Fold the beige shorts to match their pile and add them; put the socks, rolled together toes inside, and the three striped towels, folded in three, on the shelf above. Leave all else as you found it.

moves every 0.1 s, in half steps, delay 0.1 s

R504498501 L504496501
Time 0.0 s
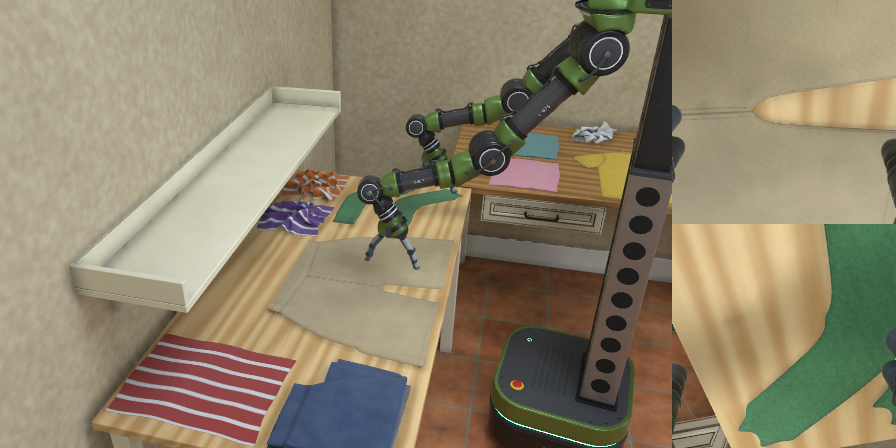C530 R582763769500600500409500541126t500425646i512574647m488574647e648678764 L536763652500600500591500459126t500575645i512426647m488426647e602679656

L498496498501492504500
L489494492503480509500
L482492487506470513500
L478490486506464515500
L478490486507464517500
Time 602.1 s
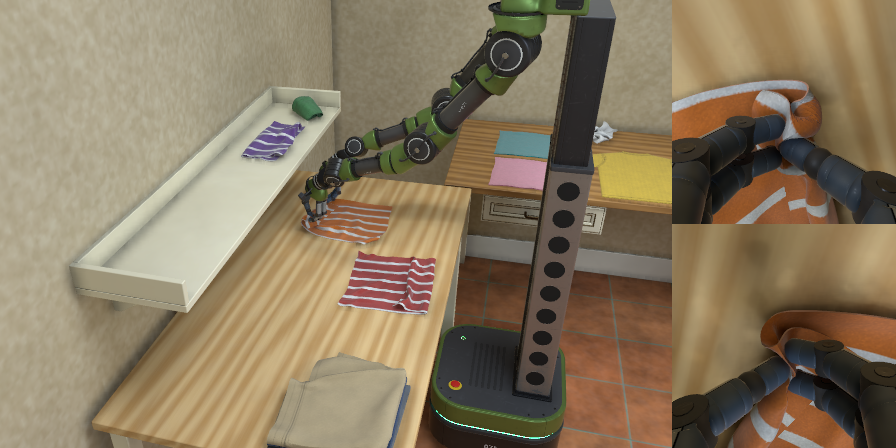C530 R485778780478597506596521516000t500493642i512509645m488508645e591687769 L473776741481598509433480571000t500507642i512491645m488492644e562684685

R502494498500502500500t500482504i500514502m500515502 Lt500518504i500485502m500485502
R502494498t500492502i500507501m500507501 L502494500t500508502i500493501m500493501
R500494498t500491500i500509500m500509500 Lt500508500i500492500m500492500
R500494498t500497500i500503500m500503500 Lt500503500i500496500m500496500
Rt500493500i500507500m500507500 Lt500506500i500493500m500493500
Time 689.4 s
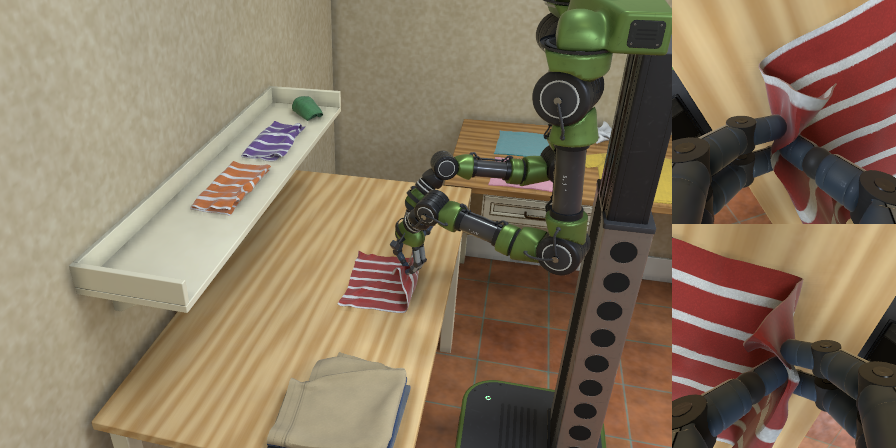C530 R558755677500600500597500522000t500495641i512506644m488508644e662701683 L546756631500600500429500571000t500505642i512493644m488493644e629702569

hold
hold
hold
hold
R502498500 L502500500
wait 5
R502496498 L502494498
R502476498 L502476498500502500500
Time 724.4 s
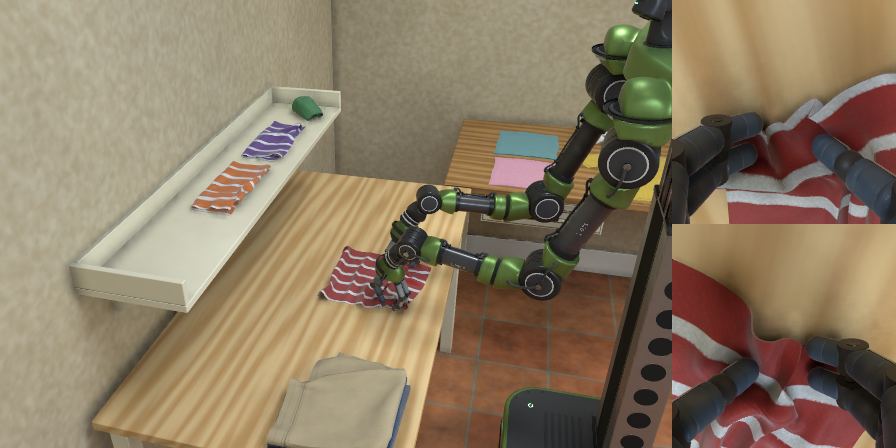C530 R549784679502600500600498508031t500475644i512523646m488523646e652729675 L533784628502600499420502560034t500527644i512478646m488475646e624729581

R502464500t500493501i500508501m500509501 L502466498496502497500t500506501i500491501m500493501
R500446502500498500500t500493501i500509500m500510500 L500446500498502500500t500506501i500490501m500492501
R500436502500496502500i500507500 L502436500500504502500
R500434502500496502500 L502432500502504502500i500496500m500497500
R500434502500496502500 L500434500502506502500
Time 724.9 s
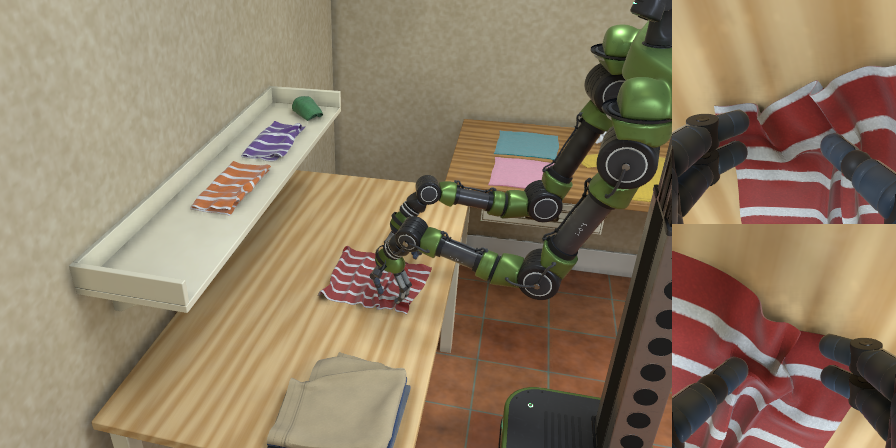C530 R549773680502600500600498509049t500467646i512532647m488533646e650728675 L533773628502600498421502561049t500534646i512468647m488468647e624728581

R500434502500496502500t500499500 L500434500502504502500
R500444502500496502500 L500446500502504502500
R500466502 L500466500
hold
hold
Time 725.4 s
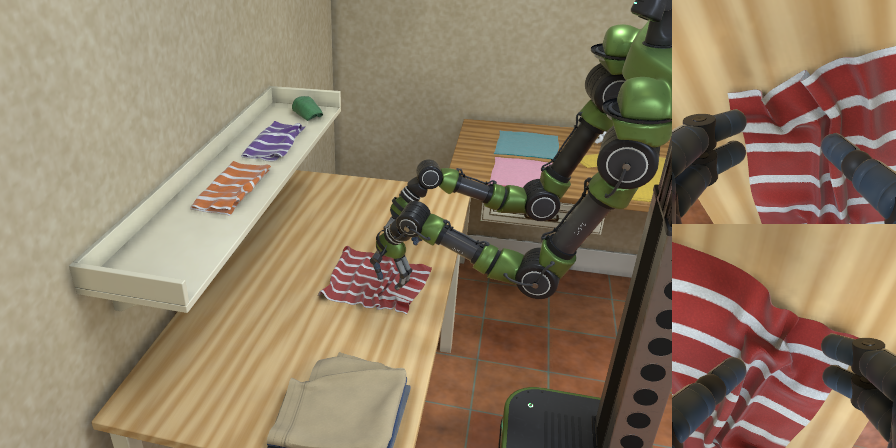C530 R548763680501600500599499512050t500466646i512533647m488533646e649727675 L533763628500600499422501563050t500534646i512467647m488467647e623728582

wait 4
L502500500
hold
hold
hold
R516512488500498514500t500502500i500499500m500499500 L510512498509500509500t500498500i500501500m500502500
R532526477498498528500t500507499i500495500m500495500 L519526495517502521500t500494499i500505499m500505499
R546536467497498536500t500502500i500498500m500498500 L526536492522502528500t500497500i500502500m500502500
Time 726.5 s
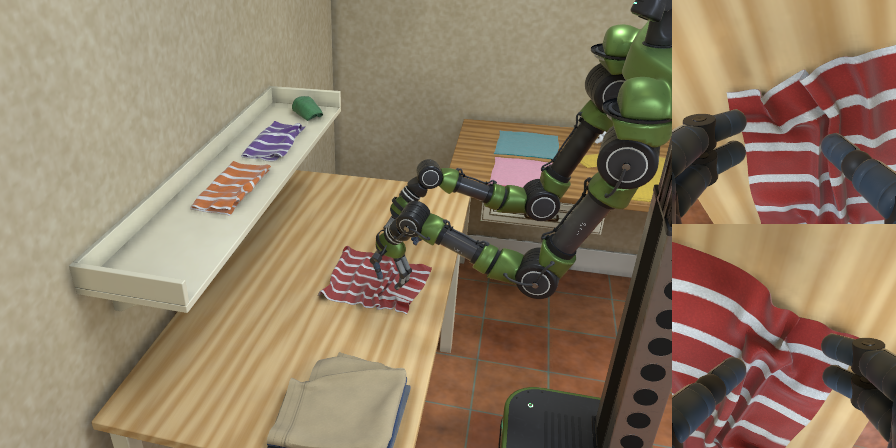C530 R548764680499600500599501512050t500466646i512533647m488533646e650728675 L533764629499600501423499563049t500534646i512467647m488467647e624728581

R548536465496498538500t500507498i500494499m500494499 L528536492526502530500t500493499i500506499m500505499
R546538465496498540500t500498500i500501500m500500501 L525538494526502530500t500502500i500499500m500499500
R541542468494498538500i500501500m500501500 L523542495524502528500
R527552480496498526500 L515550496515500519500i500498501
R514558490m500501500 L509558497509500509500
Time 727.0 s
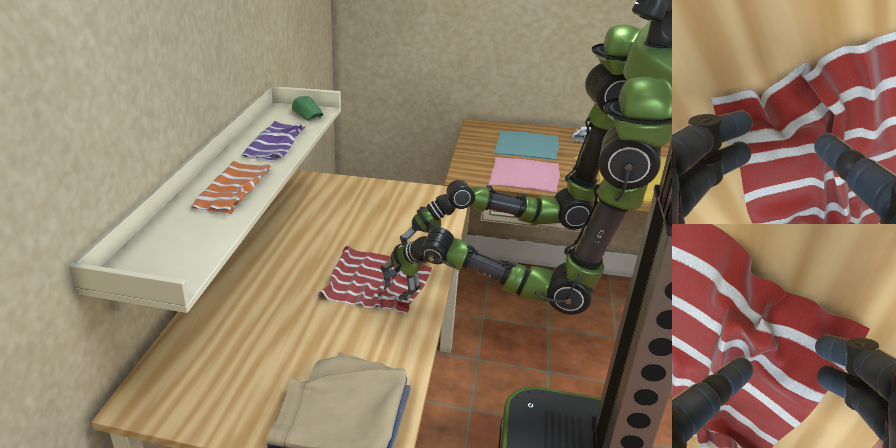C530 R558773672469595496594531513044t500469645i512530646m488530647e679735673 L538774628476595520428469561044t500531645i512470646m488470646e644734571

R505546497 L502544498
hold
L502506500
hold
hold
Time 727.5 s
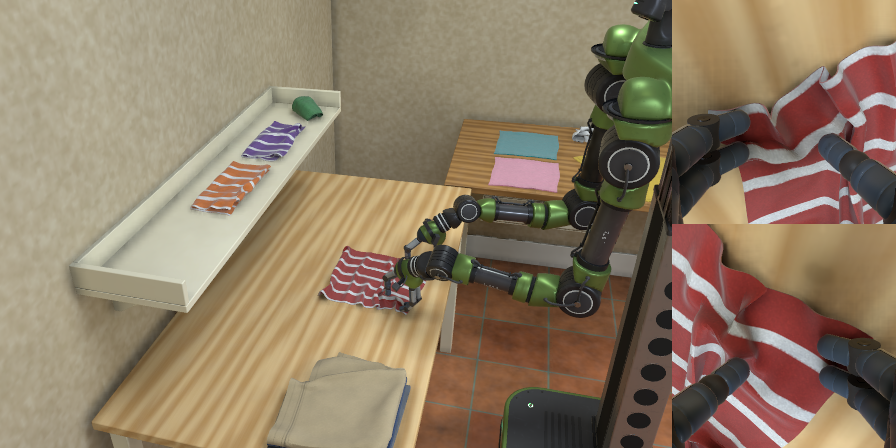C530 R559780671466594496593534513045t500468645i512530646m488531647e681735673 L538781627474594522428466561045t500532645i512470647m488470646e645734570

hold
R502500500
Lm500500501
R502502500 L502500500
R502502500 L502502498
R502504500
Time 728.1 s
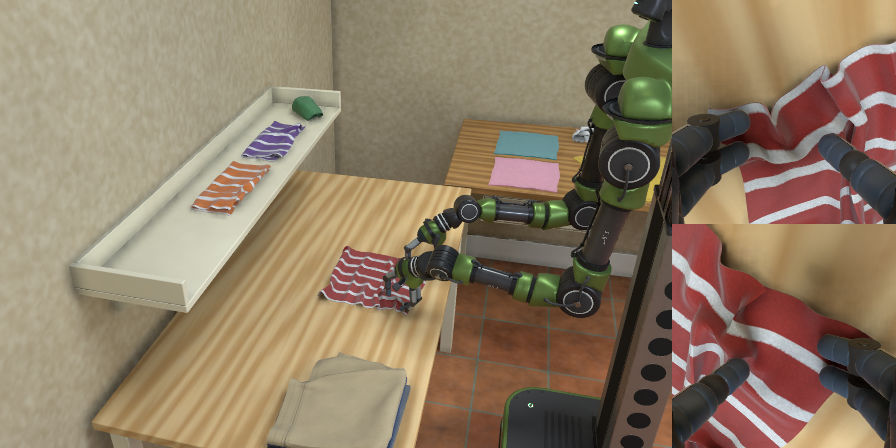C530 R559781671466594496593534513045t500468645i512530646m488531647e681735673 L538781628474594522428466561045t500532645i512470647m488470647e645734570

Lm500499500
R502502500 L504500499
R508502499 L511500496
R512502500 L517500493
R516502500 L522500491
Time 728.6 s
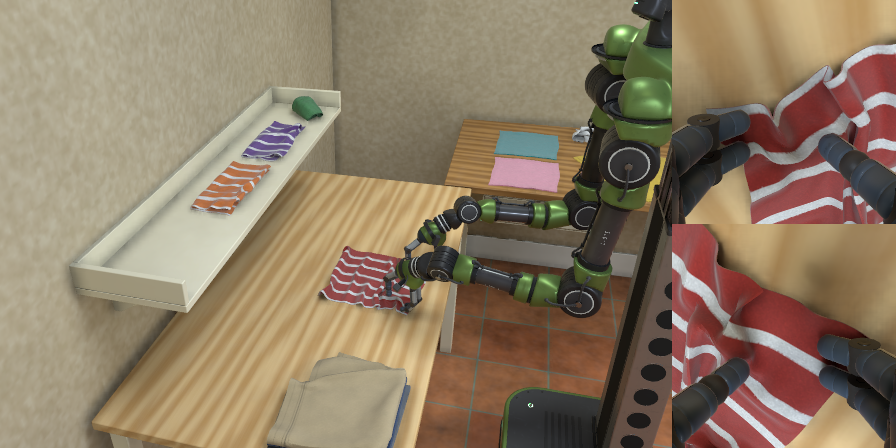C530 R559781671466594496593534513045t500468645i512530646m488530647e681735673 L539781627474594522428466561045t500532645i512470647m488470647e646734570

R518500503 L522502489m500498500
R518502503 L522502491
R516502502m500502500 L522502489
R516502502 L522502491m500497500
R516500502i500502501 L522502489
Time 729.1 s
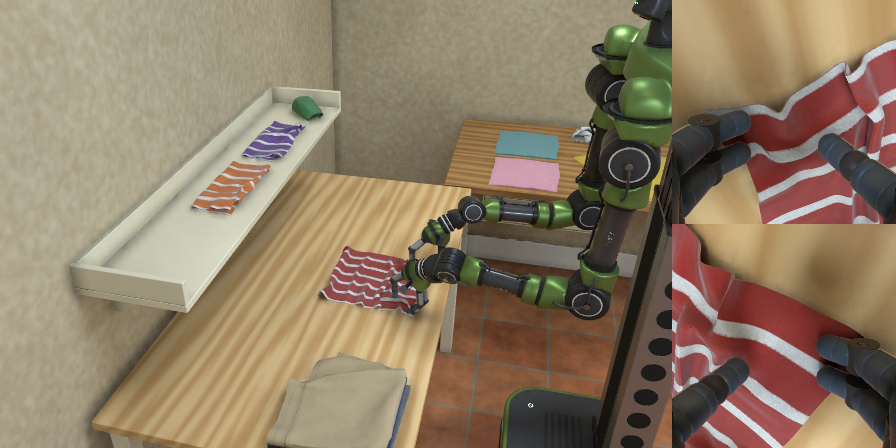C530 R562782672466594496593534513044t500468645i512529646m488529646e684735673 L544781625474594522428466561044t500532645i512470647m488471646e650735568

R518502501m500503501 L522502489
R516502500m500503501 L522500489
R516502502i500503501m500503501 L522502491i500498500m500496501
R516502502m500504501 L522502491
R518502503i500504501 L522502489i500498500m500496501
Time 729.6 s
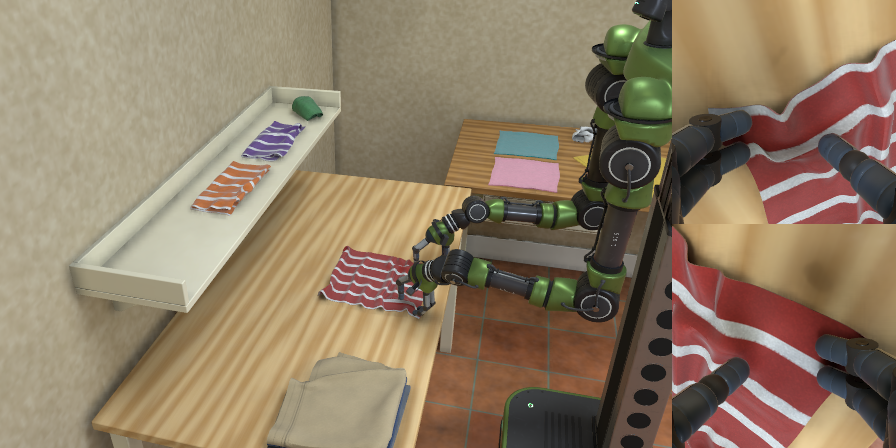C530 R566782672466594496593534513044t500468645i512529646m488529646e688735672 L548781623474594522428466561044t500532645i512471647m488470646e656735566

R518502501 L524502490
R518502501m500504501 L524502490i500498500
R516502500i500504501 L522502489m500495501
R516502502m500505501 L522502489i500497500
R516502502i500504500 L522502489
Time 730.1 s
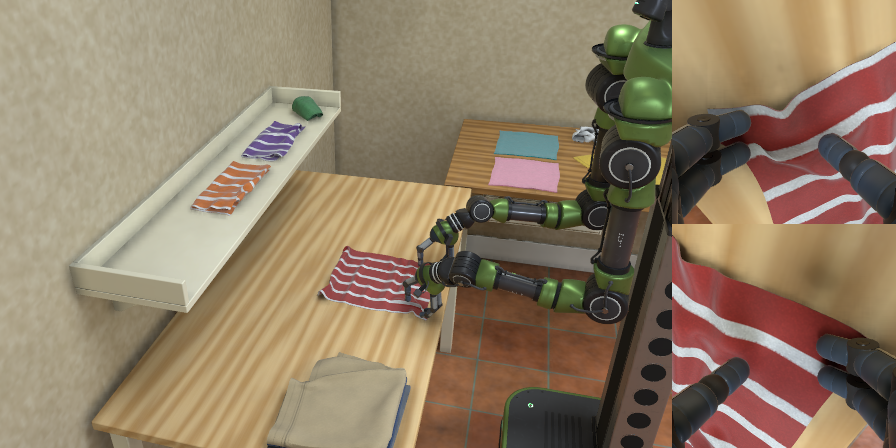C530 R569781672466594496593534513044t500468645i512530647m488530647e690735672 L553781621474594523428466561045t500532645i512470646m488470646e660735564

R518502503 L522502489
R516502500i500505500 L520502491
Lm500494502
R506502501i500504501 L507502497
hold
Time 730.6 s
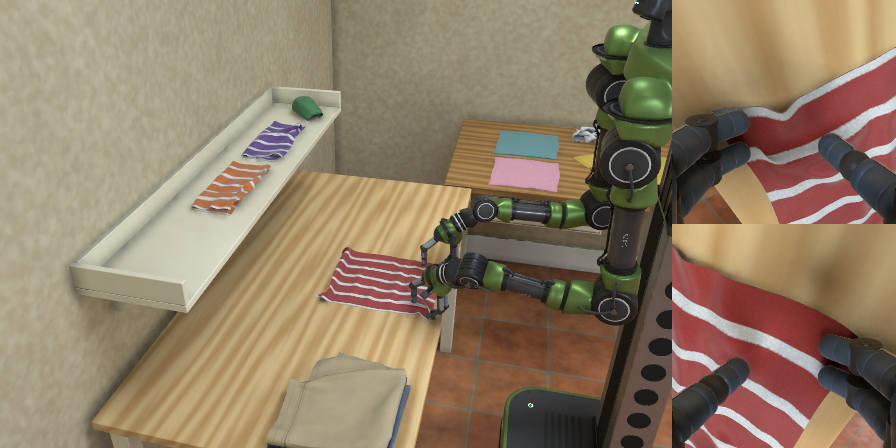C530 R572781673466594495593534513045t500468645i512531646m488530647e693734672 L557781619474594523428465560045t500532645i512469646m488471646e664734563

Ri500503501m500505500 Li500499501m500493501
hold
R502494500 L502494498
R502472500 L500472500m500492501
R493456503501502496500t500497500i500507500m500507500 L491456505496500497500t500503500i500496500m500489500
R473458506502502488500i500502500m500502500 L473458516489500492500i500497500m500495500
